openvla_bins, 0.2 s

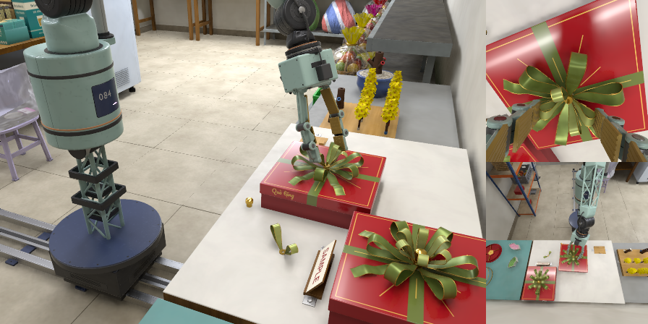R 217 -35 1024, 27 95 14, 79 -30 54, 88. Base. Camera 600, -1 -88 -48

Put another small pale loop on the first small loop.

128 128 128 128 128 128 154 128 128 128
